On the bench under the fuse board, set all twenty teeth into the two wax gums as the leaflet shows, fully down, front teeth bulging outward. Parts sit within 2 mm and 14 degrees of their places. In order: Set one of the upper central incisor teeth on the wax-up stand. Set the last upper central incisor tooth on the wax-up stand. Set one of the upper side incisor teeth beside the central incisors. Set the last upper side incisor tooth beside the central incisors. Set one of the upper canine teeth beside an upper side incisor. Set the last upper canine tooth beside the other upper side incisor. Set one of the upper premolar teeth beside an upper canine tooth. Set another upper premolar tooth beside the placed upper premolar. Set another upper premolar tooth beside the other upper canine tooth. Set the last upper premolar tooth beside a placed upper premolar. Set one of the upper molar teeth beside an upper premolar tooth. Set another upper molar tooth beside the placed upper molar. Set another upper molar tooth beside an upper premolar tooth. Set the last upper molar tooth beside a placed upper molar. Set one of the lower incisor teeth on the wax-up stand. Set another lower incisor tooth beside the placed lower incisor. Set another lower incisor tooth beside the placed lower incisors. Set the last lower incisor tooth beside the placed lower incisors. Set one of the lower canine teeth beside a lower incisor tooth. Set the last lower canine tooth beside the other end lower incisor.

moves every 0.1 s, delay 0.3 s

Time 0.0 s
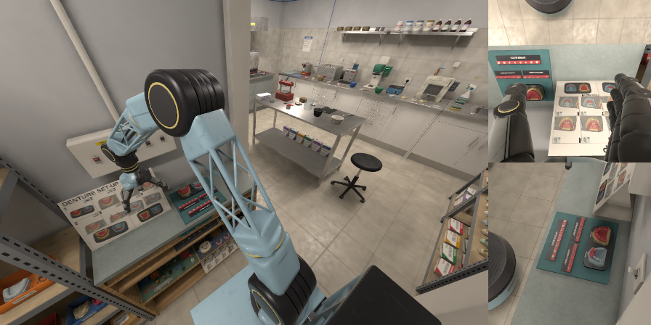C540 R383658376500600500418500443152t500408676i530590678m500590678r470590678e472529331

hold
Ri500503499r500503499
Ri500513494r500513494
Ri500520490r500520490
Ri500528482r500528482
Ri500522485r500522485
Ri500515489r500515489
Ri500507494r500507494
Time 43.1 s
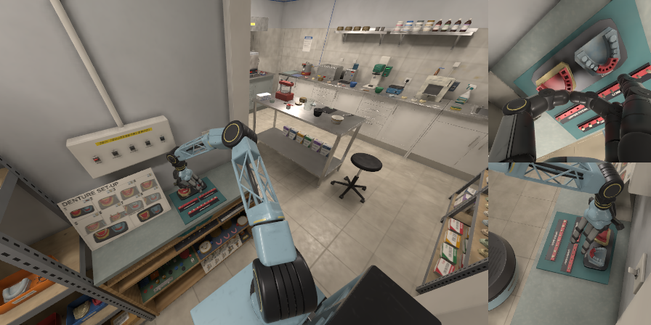C540 R402712438500600499600500501000t500488657i530594677m500509659r470598675e496589396

hold
hold
hold
R501504500
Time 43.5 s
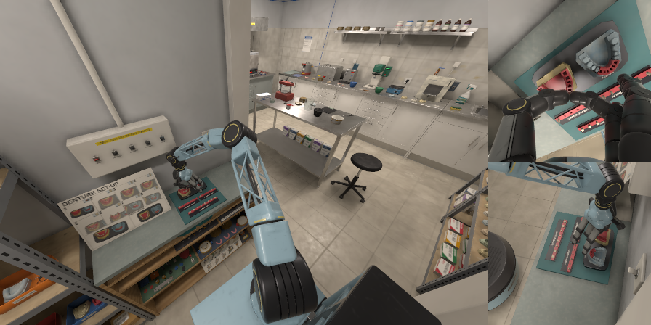C540 R402712438500600500600500501000t500488657i530594677m500509659r470598675e496589396

R501508500
R501508500
R500506500
R500504499
R500503499
R500502500
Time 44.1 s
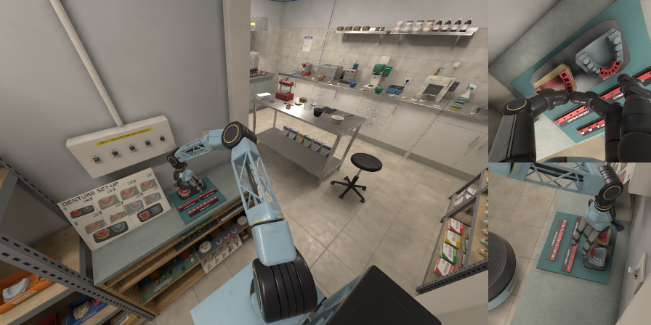C540 R402714438500600500600500501000t500488657i530594677m500509659r470598675e496591396

hold
hold
hold
hold
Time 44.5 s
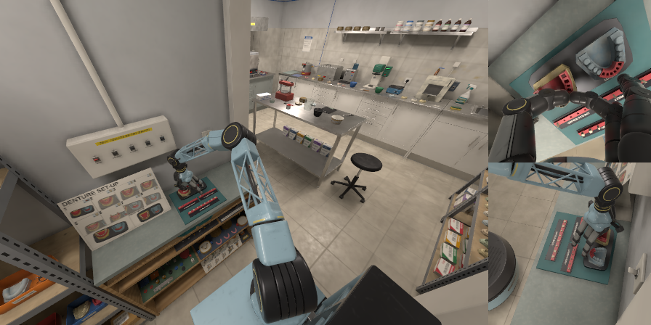C540 R402716438500600500600500501000t500488657i530594677m500509659r470598675e495591397

R500500500500501500500t500503498m500495497
R500500500500502500500t500500499m500499500
Rt500499500m500501500
Rt500499500
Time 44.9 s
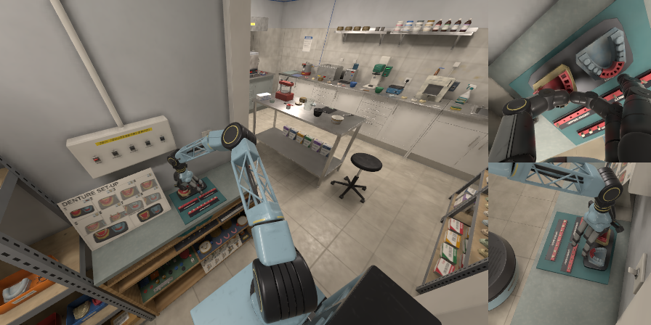C540 R402716438500600500600500501000t500488657i530594677m500509659r470598675e495591397

Rt500499500m500501500
R500499500t500498500m500501500
R500494500t500496500m500504500
R500489497500501500500t500498500m500501499
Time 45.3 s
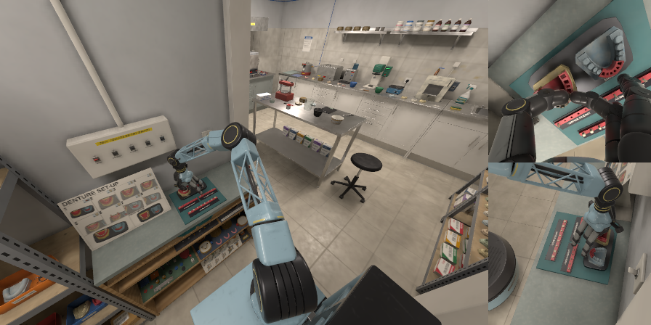C540 R402716438500600500600500499001t500486657i530594677m500511660r470598675e495591397

R498488486500509500500t500501500i500511494m500501500r500510494
R495492474500518500500t500501500i500517491r500516490
R492496463500524500500i500519489r500516490e487475486
R491501456500528500500i500516489r500516489
